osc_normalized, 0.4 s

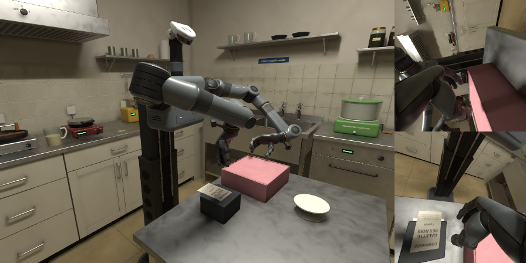R 365 -91 172, 25 -22 -94, -76 56 -33, 39, tips 16 19 124, 26 75 125, 6 75 125, -15 75 121. L 402 232 122, -9 -88 -47, 99 -4 -13, 60, tips 17 -9 123, 27 -85 124, 6 -85 124, -16 -85 121. Base. Camera 727 -779 512, -56 78 -26, 81 58 -1

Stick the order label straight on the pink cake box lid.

[-0.302, -0.328, -0.212, -0.078, -0.328, 0.672, 0.18, 0.000, 0.000, 0.000, 0.000, 0.000, 0.000, 0.000, 0.000, 0.000, 0.000, 0.000, 0.000, 0.000, 0.000, 0.000, 0.000, 0.000, 0.000, -0.25, 0.000, 0.000, 0.000, 0.000, 0.000, 0.000, 0.000, 0.000, 0.000, 0.000, 0.000, 0.000, 0.000, 0.000, 0.000]
